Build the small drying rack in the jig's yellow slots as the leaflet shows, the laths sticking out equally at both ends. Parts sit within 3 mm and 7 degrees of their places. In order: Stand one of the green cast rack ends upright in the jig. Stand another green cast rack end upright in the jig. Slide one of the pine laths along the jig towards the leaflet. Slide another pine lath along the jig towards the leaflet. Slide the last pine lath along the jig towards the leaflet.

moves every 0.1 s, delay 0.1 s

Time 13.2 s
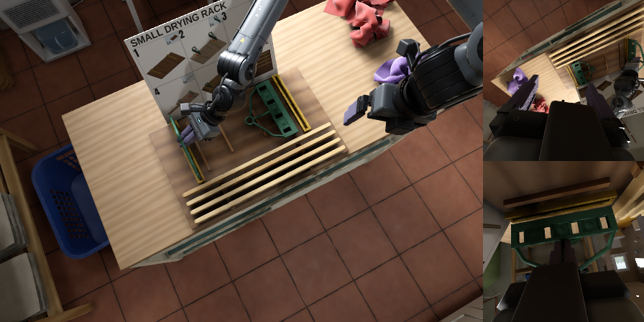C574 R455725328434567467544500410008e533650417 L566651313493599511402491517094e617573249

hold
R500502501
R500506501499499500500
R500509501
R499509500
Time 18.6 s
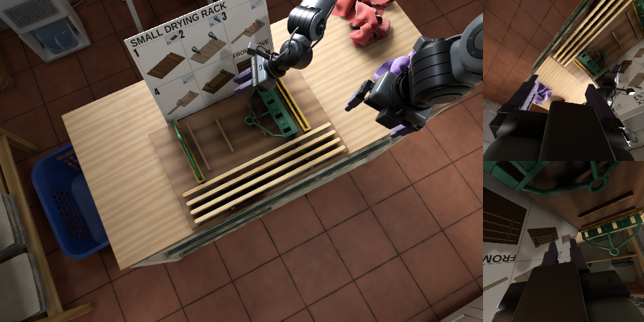C574 R497722373429571498496494400027e582649442 L566651316497599512415491552094e591573237

R507506497490524491500
R507506497490526491500
R507505497490526492500
R507505497490526493500
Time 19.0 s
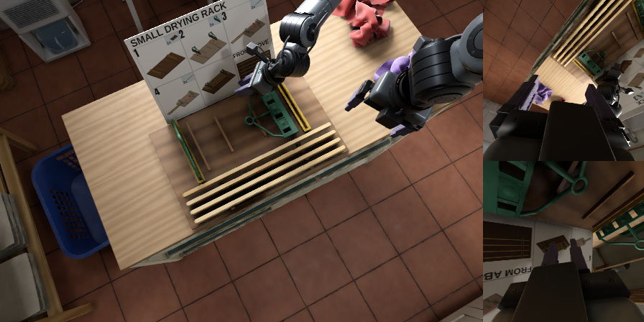C574 R500725371441580511458482411027e584659432 L566651315497599512415491552094e591573237

R507505497491527494500
R507505496491527495500
R507505496491527495500
R507505497491527496500
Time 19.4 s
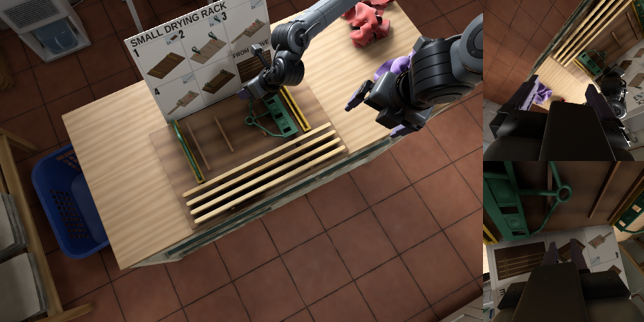C574 R503727370455587520425476439027e587669418 L566651316497599512415491552094e591573237

R507504496492527496500
R508505496492527496500
R507505495492528497500
R507505495493528497500
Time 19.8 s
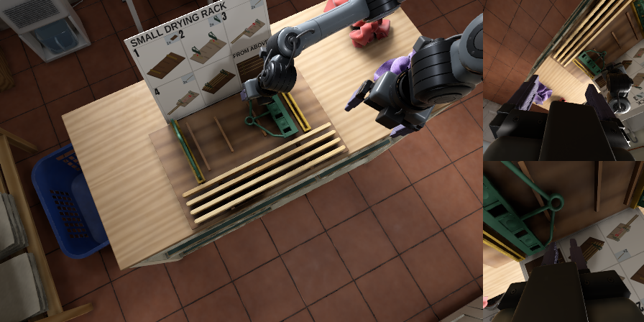C574 R506729368470592525406475478027e590674406 L566651315497599512415491552094e591573237

R508504495493528497500
R508504495494527497500
R508504494494527497500
R507504493494528497500
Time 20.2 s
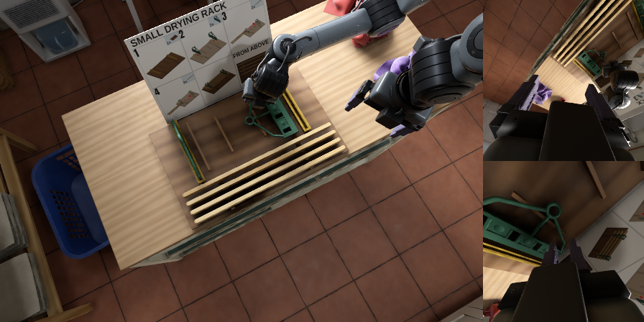C574 R510731366486596525404480522027e592675397 L566651315497599512415491552094e591573237

R508505494495528496500
R508505494495528496500
R508504493495528496500
R508505492496527495500
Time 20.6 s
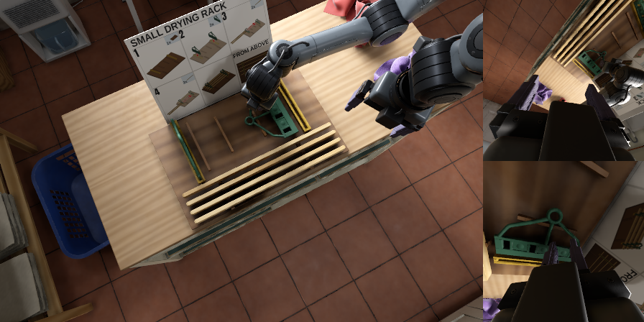C574 R514733363502598519422489562027e592674390 L566651316497599512415491552094e591573237

R508505492497526494500
R508504492497525493500
R507503494498521494500
R505502496499514496500
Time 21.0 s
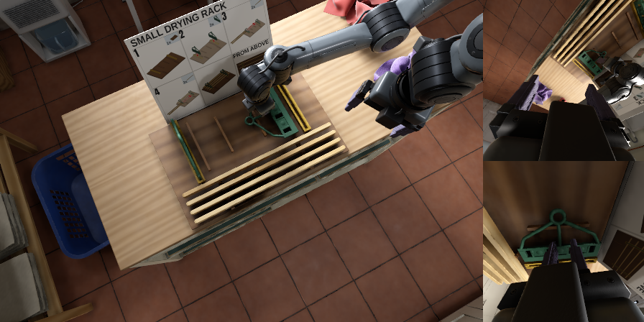C574 R517735360517598512449499586027e591672385 L566651315497599512415491552094e591573237

R503501497499508498500
R501500498500503499500
R500500500
R499500500500500500500
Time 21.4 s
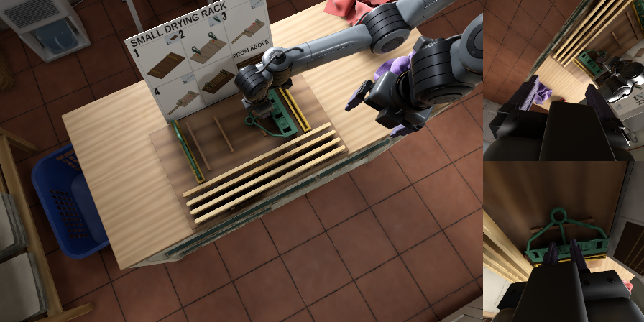C574 R518736359520597510456500590027e590671384 L566651315497599512415491552094e591573237

hold
hold
R501508501
R502516501
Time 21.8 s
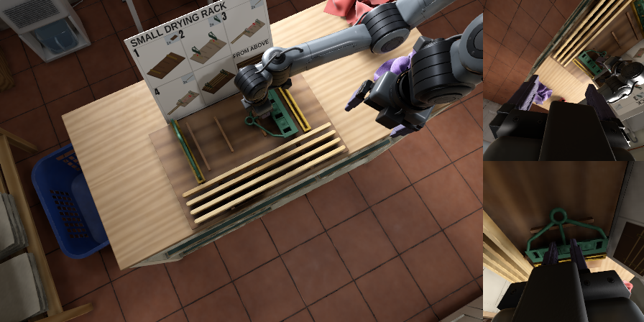C574 R518736359520597510456500590027e590671384 L566651315497599512415491552094e591573237

R502519502
R501517501
R501514501
R502511500
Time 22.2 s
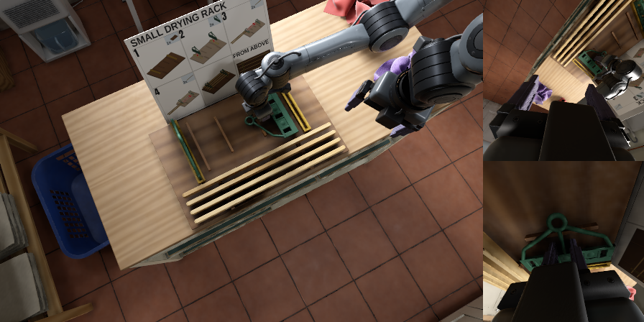C574 R518744360520597510456500590027e589671385 L566651315497599512415491552094e591573237

R501507500
hold
hold
R500499500500500500474
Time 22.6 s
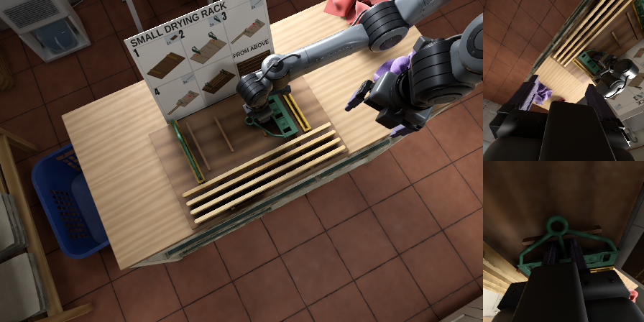C574 R519746360520597510456500590027e589671385 L566651315497599512415491552094e591573237

R500500500
hold
hold
hold
hold
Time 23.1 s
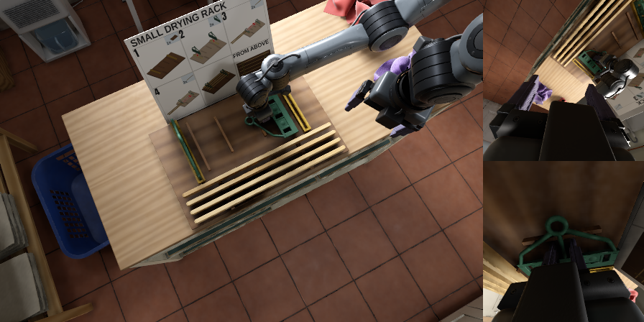C574 R519746360520597510456500590011e589670385 L566651315497599512415491552094e591573237

hold
hold
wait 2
R500491500499500503500
R501482500497500506500
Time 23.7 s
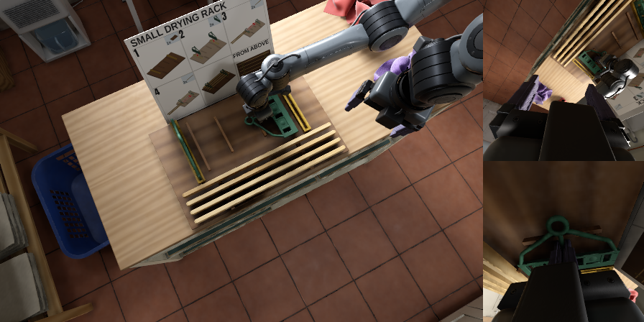C574 R519745360518598509456500590008e591672386 L566651315497599512415491552094e591573237

R503476502494500511500
R504474503492500515500
R509478505492500518500
R510481505491500520500
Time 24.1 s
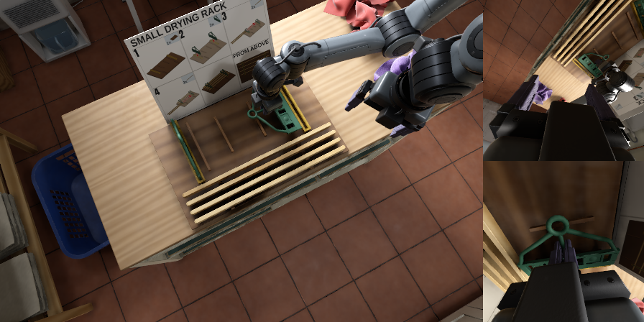C574 R521736361496600498456500590008e608685389 L566651315498599513415491552094e591573237

R511484506490500520500
R510484506490500520500
R510484505491500521500
R511484506491500521500
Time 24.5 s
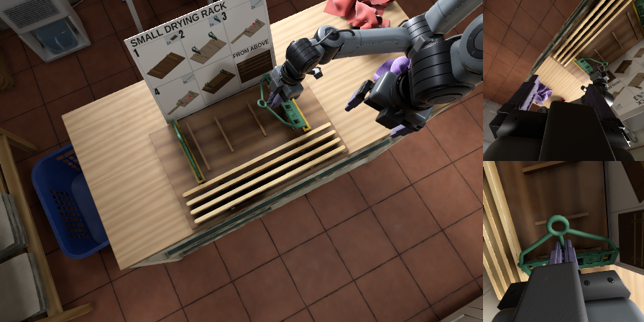C574 R526729363465592483456500590008e630693395 L566651315498599513415491552094e591573237

R511484506490500520500e549506511
R511485506490500520500e547503510
R511488504490500520500e545500513
R511491506491500520500e543497513
